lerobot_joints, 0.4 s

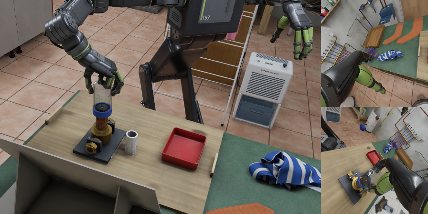R joints 112 76 -115 48 133 -98 -100, 397 -580 223, 1 1 -100, 28 96 1, 49, tips 16 15 124, 24 80 125, 6 78 125, -10 43 56, -22 42 51. L joints 100 13 -70 93 64 -103 72, 505 -12 363, 0 0 -100, -100 0 0, 96, tips 15 12 123, 21 -106 124, 4 -106 125, -13 -107 122, -28 -104 102. Torso joints 428. Base. Camera 1204 -846 777, -71 41 -57, 42 90 12
{"right_j1.pos": 111.7, "right_j2.pos": 76.0, "right_j3.pos": -114.5, "right_j4.pos": 47.9, "right_j5.pos": 133.1, "right_j6.pos": -97.9, "right_j7.pos": -100.0, "right_grip.pos": 51, "right_thumb_x.pos": 15.6, "right_thumb_y.pos": 15.3, "right_thumb_z.pos": 124.1, "right_index_x.pos": 23.8, "right_index_y.pos": 80.0, "right_index_z.pos": 125.2, "right_middle_x.pos": 5.8, "right_middle_y.pos": 78.4, "right_middle_z.pos": 125.1, "right_ring_x.pos": -10.0, "right_ring_y.pos": 43.1, "right_ring_z.pos": 56.0, "right_little_x.pos": -21.9, "right_little_y.pos": 41.9, "right_little_z.pos": 50.6, "left_j1.pos": 100.4, "left_j2.pos": 13.3, "left_j3.pos": -70.2, "left_j4.pos": 92.5, "left_j5.pos": 64.1, "left_j6.pos": -103.0, "left_j7.pos": 71.7, "left_grip.pos": 100, "left_thumb_x.pos": 15.0, "left_thumb_y.pos": 12.0, "left_thumb_z.pos": 123.1, "left_index_x.pos": 21.1, "left_index_y.pos": -105.6, "left_index_z.pos": 124.2, "left_middle_x.pos": 4.0, "left_middle_y.pos": -106.2, "left_middle_z.pos": 125.3, "left_ring_x.pos": -12.6, "left_ring_y.pos": -106.9, "left_ring_z.pos": 121.5, "left_little_x.pos": -28.1, "left_little_y.pos": -104.4, "left_little_z.pos": 102.2, "t1.pos": 428.0, "forward.pos": 0.0, "left.pos": 0.0, "turn_left.pos": 0.0}

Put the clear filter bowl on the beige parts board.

{"right_j1.pos": 121.4, "right_j2.pos": 82.8, "right_j3.pos": -109.8, "right_j4.pos": 61.2, "right_j5.pos": 126.2, "right_j6.pos": -98.3, "right_j7.pos": -81.9, "right_grip.pos": 36, "right_thumb_x.pos": 16.2, "right_thumb_y.pos": 38.3, "right_thumb_z.pos": 119.7, "right_index_x.pos": 22.9, "right_index_y.pos": 66.3, "right_index_z.pos": 123.3, "right_middle_x.pos": 5.9, "right_middle_y.pos": 67.7, "right_middle_z.pos": 122.9, "right_ring_x.pos": -10.2, "right_ring_y.pos": 42.6, "right_ring_z.pos": 55.7, "right_little_x.pos": -21.3, "right_little_y.pos": 41.5, "right_little_z.pos": 50.9, "left_j1.pos": 100.4, "left_j2.pos": 13.2, "left_j3.pos": -70.2, "left_j4.pos": 92.6, "left_j5.pos": 64.1, "left_j6.pos": -103.1, "left_j7.pos": 71.8, "left_grip.pos": 100, "left_thumb_x.pos": 15.0, "left_thumb_y.pos": 11.9, "left_thumb_z.pos": 123.1, "left_index_x.pos": 21.1, "left_index_y.pos": -105.6, "left_index_z.pos": 124.2, "left_middle_x.pos": 4.0, "left_middle_y.pos": -106.2, "left_middle_z.pos": 125.3, "left_ring_x.pos": -12.6, "left_ring_y.pos": -106.9, "left_ring_z.pos": 121.5, "left_little_x.pos": -28.2, "left_little_y.pos": -104.4, "left_little_z.pos": 102.2, "t1.pos": 428.0, "forward.pos": 0.0, "left.pos": 0.1, "turn_left.pos": 0.0}
